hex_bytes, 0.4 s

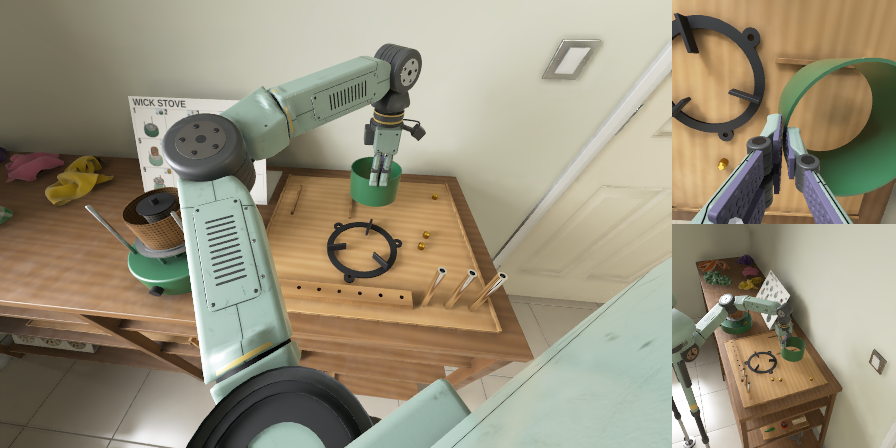R 111 360 512, 0 100 0, 4 0 100, 3. Base. Head -28 46. Camera 507, 0 72 69, 100 0 0

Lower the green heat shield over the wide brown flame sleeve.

C976195B27F27F2787FFF800800800800800
